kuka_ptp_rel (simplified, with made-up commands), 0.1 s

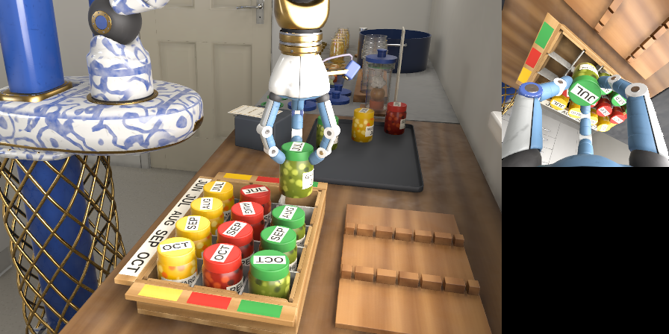R joints 4 53 -54 78 44 71 19, 511 -315 156, 0 0 -100, 16 -99 0, 42, tips 0 -30 146, 25 15 146, -24 14 146. Torso joints 581. Base. Camera 612 -1012 427, -22 89 -39, 97 24 0

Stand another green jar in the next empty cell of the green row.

PTP_REL {A1 0.22, A2 0.28, A3 0.32, A4 0.30, A5 0.21, A6 -0.57, A7 -0.31}
GRIP(27.2)
